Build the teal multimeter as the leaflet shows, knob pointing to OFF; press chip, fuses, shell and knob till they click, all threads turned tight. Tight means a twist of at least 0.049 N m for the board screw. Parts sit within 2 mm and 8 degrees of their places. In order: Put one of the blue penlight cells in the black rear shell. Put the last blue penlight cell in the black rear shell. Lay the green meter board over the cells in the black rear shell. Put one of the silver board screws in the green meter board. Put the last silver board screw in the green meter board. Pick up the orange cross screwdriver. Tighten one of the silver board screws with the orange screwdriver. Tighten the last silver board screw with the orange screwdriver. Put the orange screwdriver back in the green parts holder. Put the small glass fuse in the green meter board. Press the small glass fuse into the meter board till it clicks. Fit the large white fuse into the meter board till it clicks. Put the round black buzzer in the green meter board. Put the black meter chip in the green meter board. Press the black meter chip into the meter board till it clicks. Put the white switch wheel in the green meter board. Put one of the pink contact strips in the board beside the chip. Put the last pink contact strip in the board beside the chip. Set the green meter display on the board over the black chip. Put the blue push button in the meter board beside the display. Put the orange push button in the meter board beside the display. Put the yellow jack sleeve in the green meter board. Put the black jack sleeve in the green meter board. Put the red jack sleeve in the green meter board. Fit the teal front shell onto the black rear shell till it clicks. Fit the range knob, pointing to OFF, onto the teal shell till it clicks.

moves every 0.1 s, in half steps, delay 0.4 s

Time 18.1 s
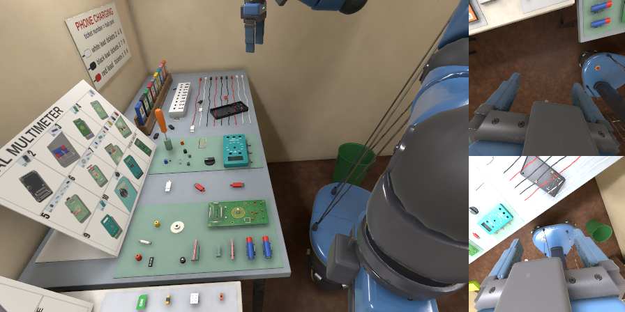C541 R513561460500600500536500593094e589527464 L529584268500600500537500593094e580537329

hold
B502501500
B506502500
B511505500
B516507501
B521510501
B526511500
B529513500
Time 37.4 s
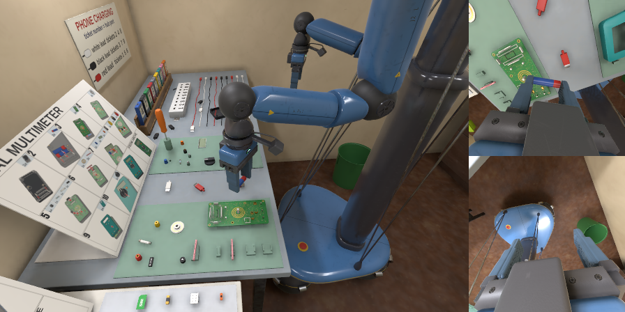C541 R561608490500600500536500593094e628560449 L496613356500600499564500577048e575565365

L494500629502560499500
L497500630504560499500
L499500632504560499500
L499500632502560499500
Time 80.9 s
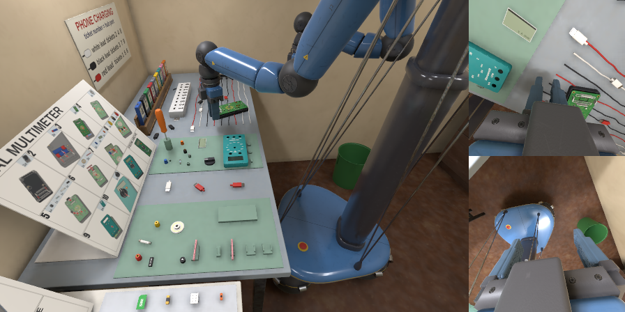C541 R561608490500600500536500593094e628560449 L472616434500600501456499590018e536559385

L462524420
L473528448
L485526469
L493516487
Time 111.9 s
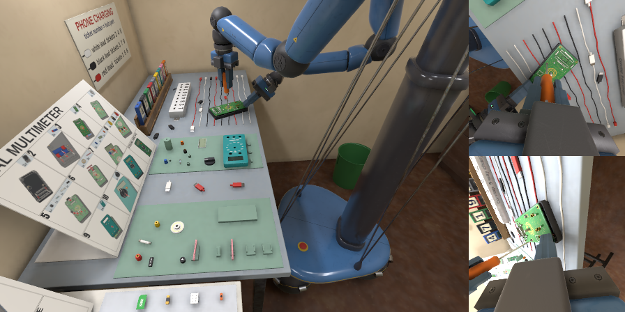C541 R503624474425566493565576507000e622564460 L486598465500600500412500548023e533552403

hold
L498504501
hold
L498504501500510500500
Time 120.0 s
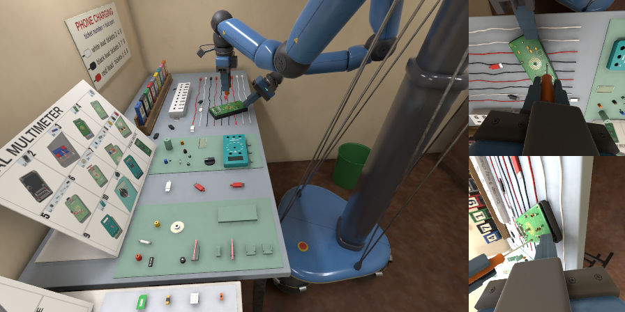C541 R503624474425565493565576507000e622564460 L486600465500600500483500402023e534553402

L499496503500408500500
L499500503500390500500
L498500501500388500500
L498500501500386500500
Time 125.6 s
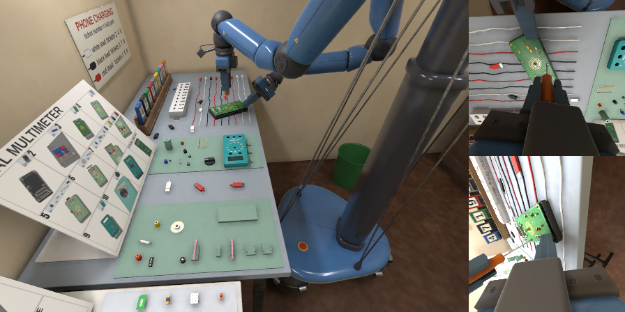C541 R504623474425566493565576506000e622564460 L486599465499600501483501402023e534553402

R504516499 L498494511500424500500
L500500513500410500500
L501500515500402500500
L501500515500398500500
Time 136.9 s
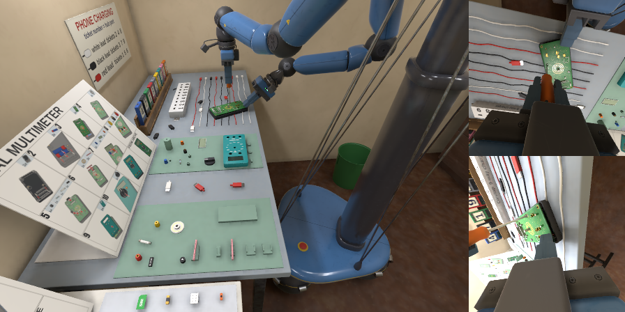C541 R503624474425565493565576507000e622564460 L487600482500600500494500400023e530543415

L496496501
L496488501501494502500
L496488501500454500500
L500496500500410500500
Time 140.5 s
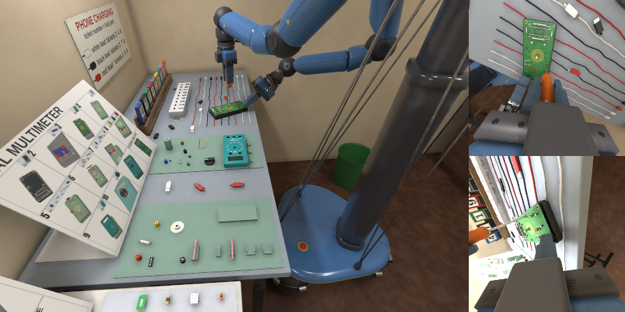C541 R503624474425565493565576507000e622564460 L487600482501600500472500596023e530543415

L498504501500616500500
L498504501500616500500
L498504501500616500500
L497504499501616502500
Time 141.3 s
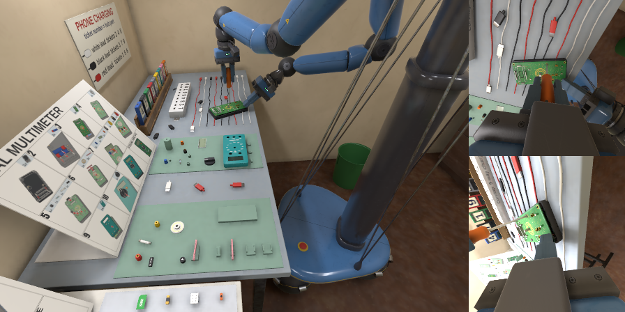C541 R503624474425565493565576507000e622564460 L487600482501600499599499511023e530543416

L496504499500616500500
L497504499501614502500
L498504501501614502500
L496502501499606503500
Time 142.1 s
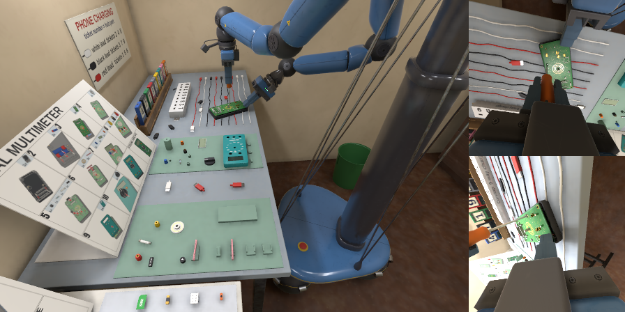C541 R503624474425565493565576507000e622564460 L488600482499600500484500401023e531544415

L500500500499390498500
L498500501499388498500
L498502501498386501500
L498502501498386501500
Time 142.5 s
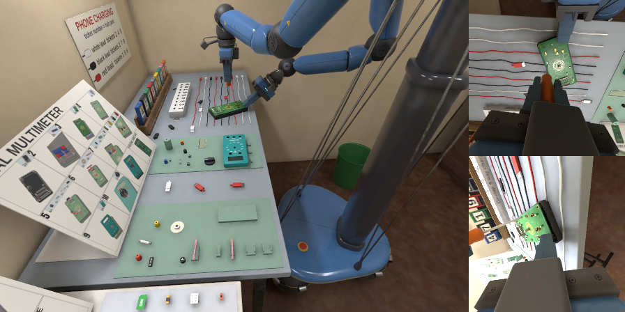C541 R503624474425566493565576507000e622564460 L487598482499600500511500401023e531544415

L501500502500388500500
L500500500500386500500
L498502501500386500500
L498502501500386500500
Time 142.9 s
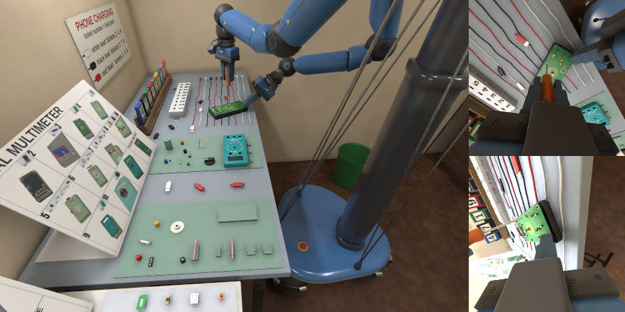C541 R503624474425566493565576507000e622564460 L487598482499600499576500436023e530543415

L499500503502386499500
L499500503502386499500
L498500501499386498500
L500500500499388498500
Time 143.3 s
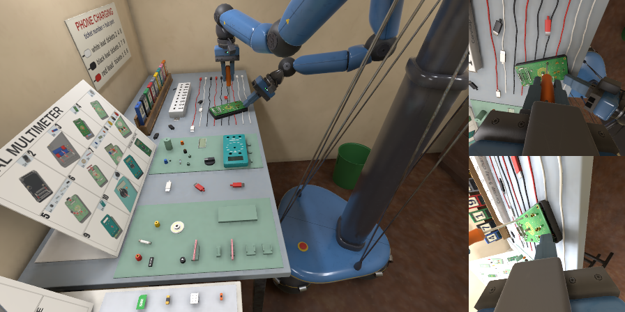C541 R503624474425565493565576507000e622564460 L487598482500600499599500517023e530543416

L498500501500386500500
L498502501500386500500
L499502503500386500500
L499502503500386500500
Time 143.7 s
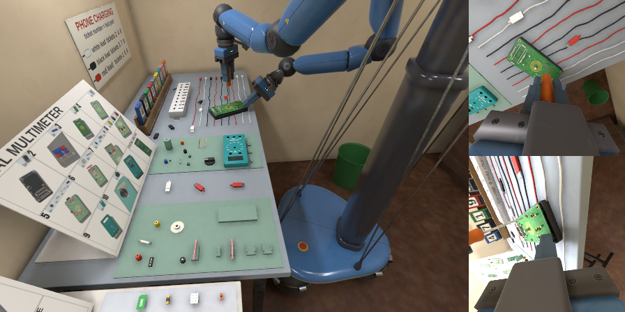C541 R503624474425565493565576507000e622564460 L487597482501600499551500586023e530543415

L498500501500386500500
L498500501500386500500
L498500501500386500500
L499502503500396500500
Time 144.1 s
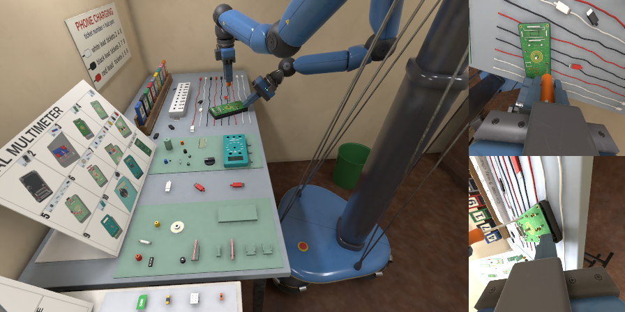C541 R503624474425566493565576507000e622564460 L487598482501600500467500594023e530543415

L499510503500436500500
L498518501500476500500
L498514501
hold
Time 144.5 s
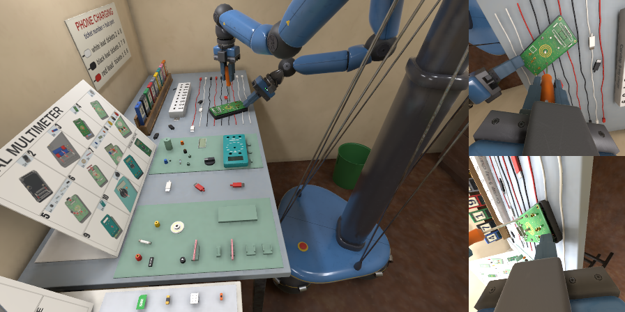C541 R503624474425565493565576507000e622564460 L487598482500600501404500528023e530544415

hold
hold
L498504501500550500500
L498504501500598500500
L498504501500614500500
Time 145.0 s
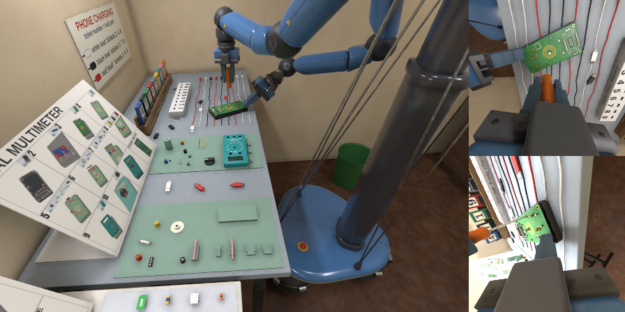C541 R503624474425565493565576507000e622564460 L487600482500600501401500517023e530544415

L498504501500616500500
L498504501500616500500
L498504501500616500500
L498504501500616500500
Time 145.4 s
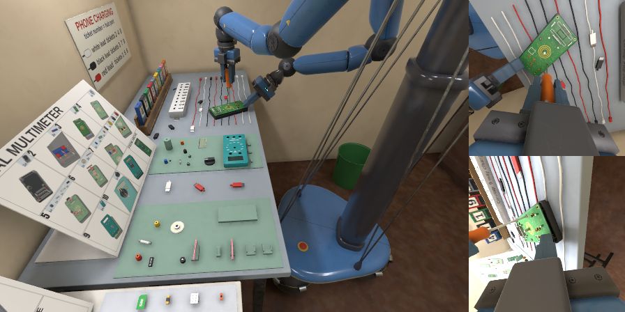C541 R503624474425565493565576507000e622564460 L487600482501600501420500559023e530544415

L498504501500616500500
L498504501500616500500
L498504501500616500500
L498504501500616500500
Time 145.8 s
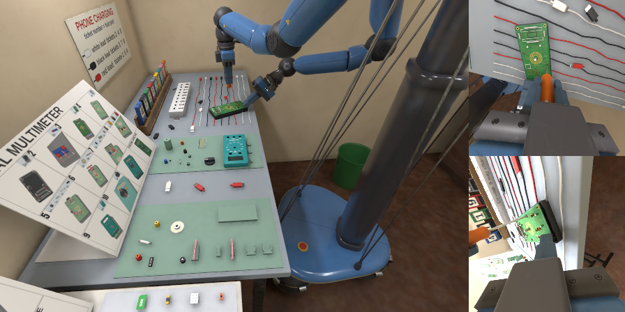C541 R503624474425565493565576507000e622564460 L487600482501600500494500600023e530543415

L498504501500616500500
L498504501498616501500
L498504501498616501500
L497504499500616500500
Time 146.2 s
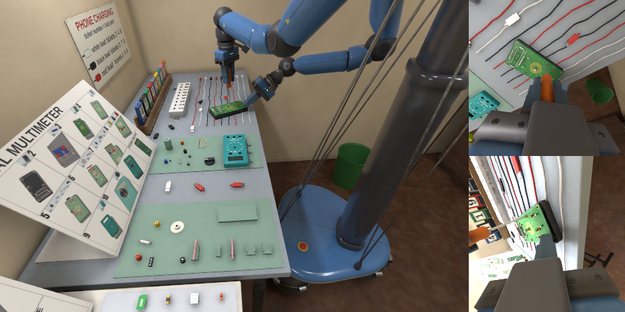C541 R503624474425565493565576507000e622564460 L487600482501600500579499561023e530543415

L497504499500616500500
L497504499500614500500
L498504501501614502500
L498504501501616502500
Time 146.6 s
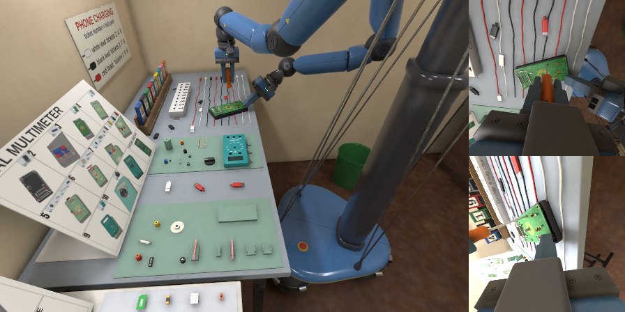C541 R503624474425565493565576507000e622564460 L487600482500600499598500478023e530543415

L496504501498616501500
L496504501498614501500
L496502501501606502500
L497494499501566502500
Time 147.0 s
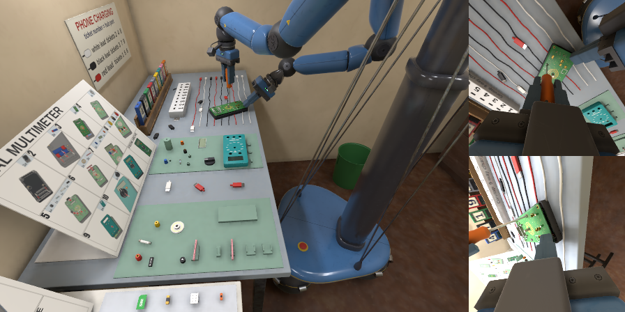C541 R503624474425565493565576507000e622564460 L488600482499600500546500411023e531544415

L496486501500516500500
L496488501500456500500
L498496501500408500500
L500500500500390500500
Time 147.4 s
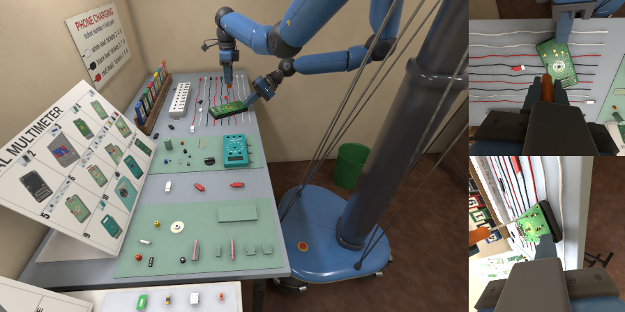C541 R503624474425565493565576507000e622564460 L488600482499600500479500402023e531544415

L498500501500388500500
L498500501500386500500
L498500501499386498500
L499500503499386498500
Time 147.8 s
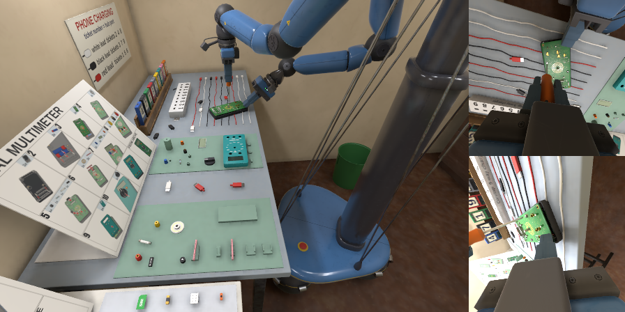C541 R503624474425566493565576507000e622564460 L487598482499600500522500402023e531544415

L498502501500386500500
L500502500500388500500
L500500500500388500500
L499500503500386500500
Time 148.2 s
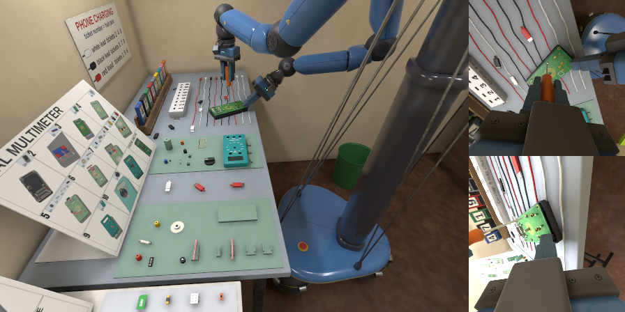C541 R503624474425565493565576507000e622564460 L487597482500600499593500463023e530543415

L499502503500386500500
L498502501499386498500
L498500501502386499500
L498500501502386499500
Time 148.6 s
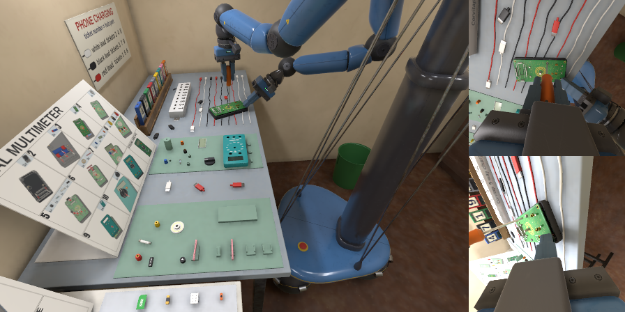C541 R503624474425565493565576507000e622564460 L487598482500600499588500547023e530543415

L498500501500386500500
L499500503500386500500
L499500503500386500500
L498502501500386500500
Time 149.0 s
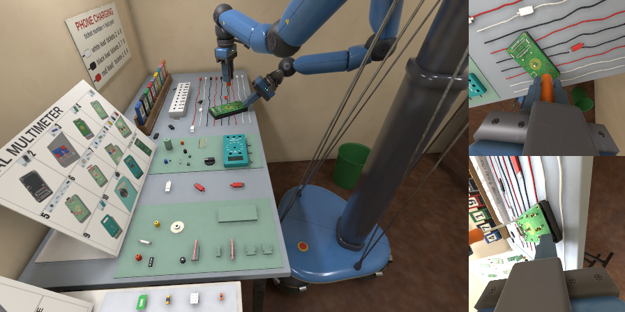C541 R503624474425566493565576507000e622564460 L487598482501600500531500595023e530543415

L498502501500386500500
L499500503500386500500
L499502503500394500500
L498510501500434500500
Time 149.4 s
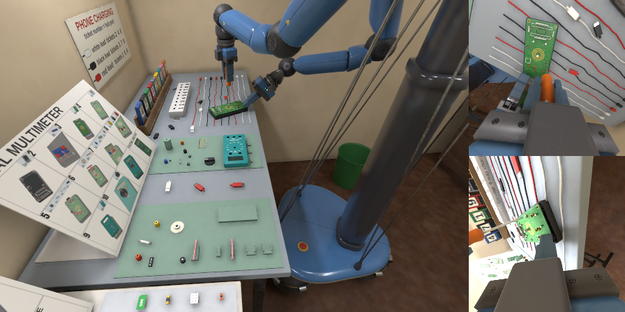C541 R503624474425565493565576507000e622564460 L487598482500600501438500579023e530544415

L498518501500486500500
L498514501500546500500
L498506501500592500500
L498504501500610500500
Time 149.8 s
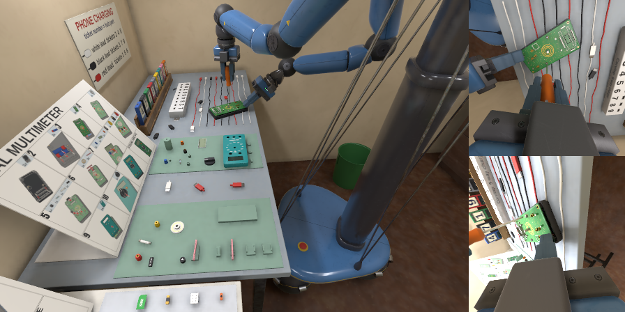C541 R503624474425565493565576507000e622564460 L487598482500600501402500521023e530544415

L498504501500614500500
L498504501500614500500
L498502501500614500500
L498502501500614500500
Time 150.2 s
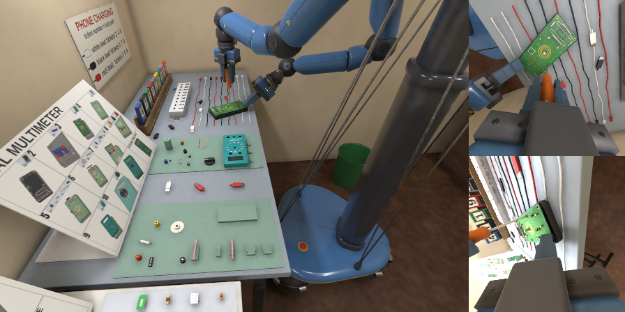C541 R503624474425565493565576507000e622564460 L487600482500600501420500560023e530544415

L498504501500614500500
L498502501500614500500
L498502501500614500500
L498502501498614501500
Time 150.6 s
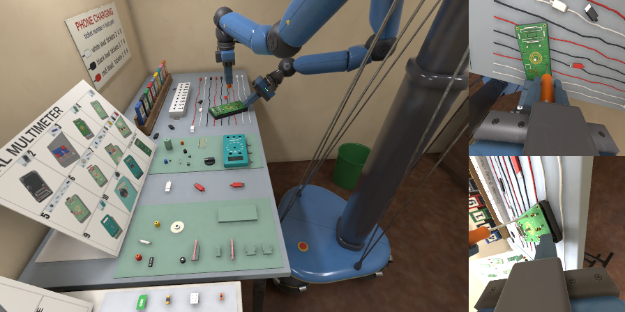C541 R503624474425565493565576507000e622564460 L488600482501600500494500600023e530544415

L498502501498614501500
L498502501500614500500
L498502501500614500500
L498502501500614500500
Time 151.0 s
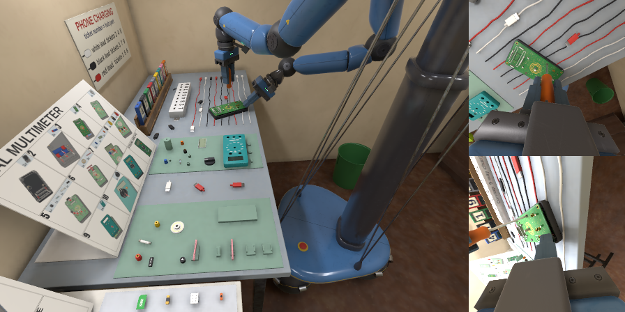C541 R503624474425565493565576507000e622564460 L487600482501600500573499568023e530543415

L496502501498614501500
L496502501498612501500
L498502501501614502500
L497502499501614502500
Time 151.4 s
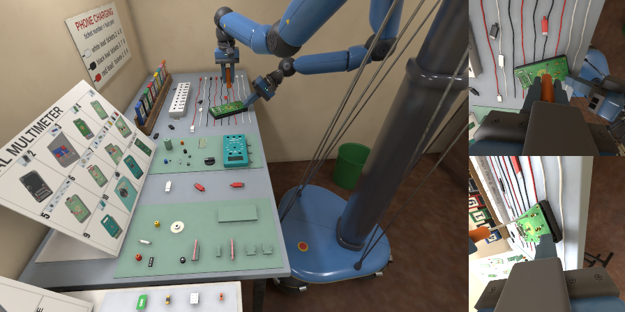C541 R503624474425565493565576507000e622564460 L487600482500600499599500488023e530543415

L496502501500614500500
L496502501500614500500
L496502501501606502500
L498502501501566502500
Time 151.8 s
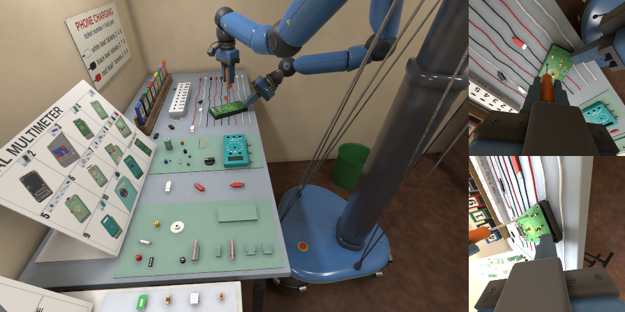C541 R503624474425565493565576507000e622564460 L488600482499600500555500416023e530544415

hold
hold
hold
L496492501
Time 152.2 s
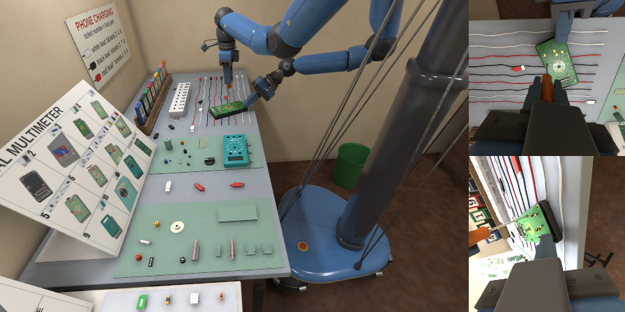C541 R503624474425565493565576507000e622564460 L487600482499600500478500402023e530544415

L496484501498492501500
L498488501498452501500
L499496503500410500500
L499500503500390500500
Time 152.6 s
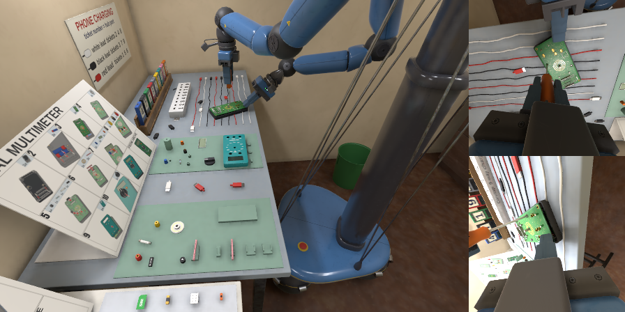C541 R503624474425565493565576507000e622564460 L487600482499600501475500403023e531544414

L498500501500386500500
L500502500500386500500
L498502501500386500500
L498500501499388498500
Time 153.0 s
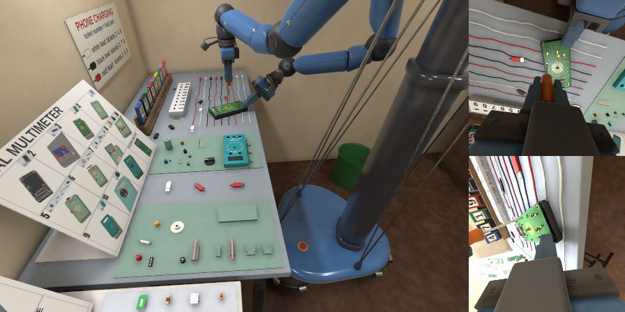C541 R503624474425565493565576507000e622564460 L487598482499600500521500402023e531544415

L498500501499388498500
L500500500500386500500
L500500500500386500500
L499502503500386500500
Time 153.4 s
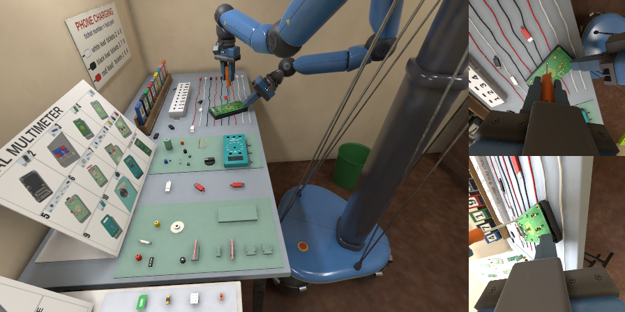C541 R503624474425565493565576507000e622564460 L487598482499600499589500454023e530543415

L499502503500386500500
L498500501500386500500
L498500501500386500500
L499500503500386500500
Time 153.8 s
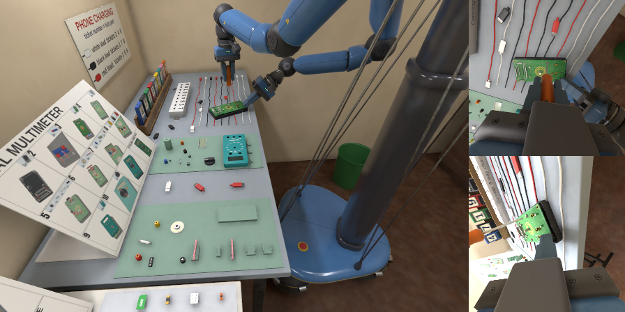C541 R503624474425565493565576507000e622564460 L487598482501600499593500537023e530543415

L499502503500386500500
L498502501502386499500
L498502501502388499500
L498500501500388500500
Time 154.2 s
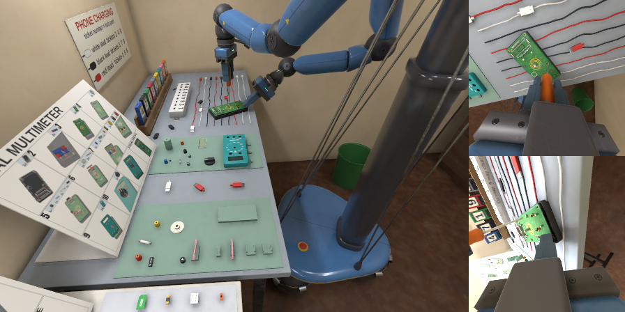C541 R503624474425565493565576507000e622564460 L487597482501600499531500595023e530543415

L498500501500386500500
L499500503500386500500
L499502503500394500500
L498510501500434500500
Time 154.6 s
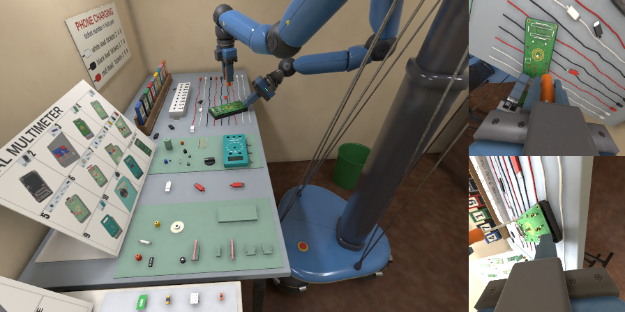C541 R503624474425565493565576507000e622564460 L487598482501600501447500585023e530544415

L498518501500486500500
L498514501500546500500
L498506501500590500500
L498504501500610500500
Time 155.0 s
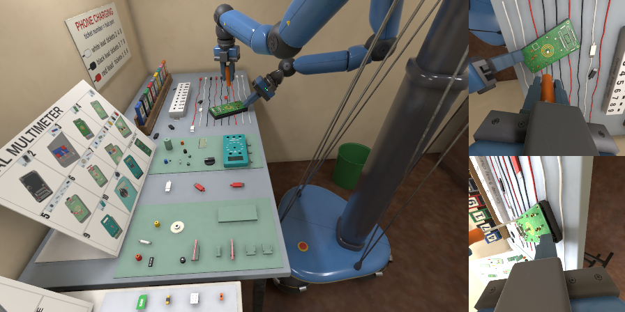C541 R503624474425565493565576507000e622564460 L487598482500600501402500519023e530544414

L498504501500616500500
L498504501500616500500
L498504501500616500500
L498504501500616500500
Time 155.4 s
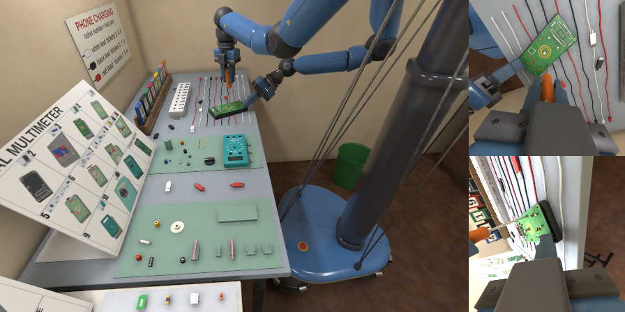C541 R503624474425565493565576507000e622564460 L487600482500600501419500559023e530544415

L498504501500616500500
L498504501500616500500
L498502501498614501500
L498502501498614501500
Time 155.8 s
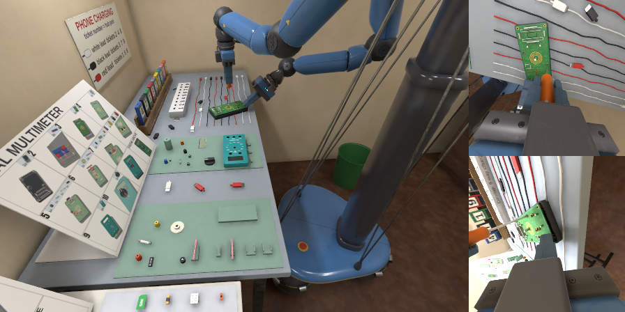C541 R503624474425565493565576507000e622564460 L487600482501600501494499600023e530544415

L498502501500614500500
L498502501500614500500
L498502501500614500500
L498502501500614500500
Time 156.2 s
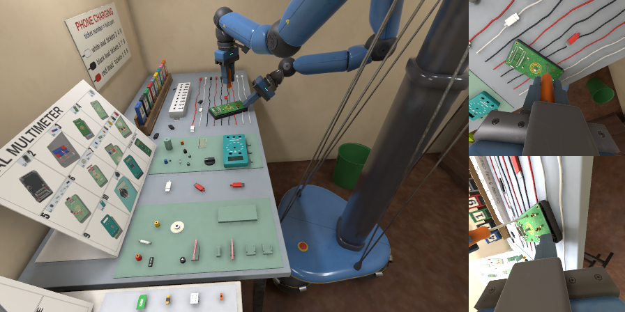C541 R503624474425565493565576507000e622564460 L488600482501600499573500568023e530543415

L498502501500614500500
L498502501499614503500
L496502501499614503500
L496502501500614500500
